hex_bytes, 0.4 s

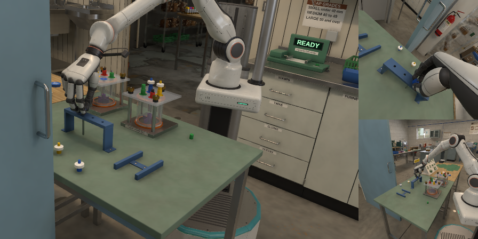R -302 490 1244, 0 100 1, -45 0 -89, 8, tips 20 51 176, 35 81 179, 9 81 178, -14 57 88, -30 57 79. Base. Camera 611, 4 37 93, 99 -11 0

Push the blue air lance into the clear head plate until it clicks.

7FD7F874B800800800FFF8008008007F67F27FA8008008008038107C77F680F7D9800800800
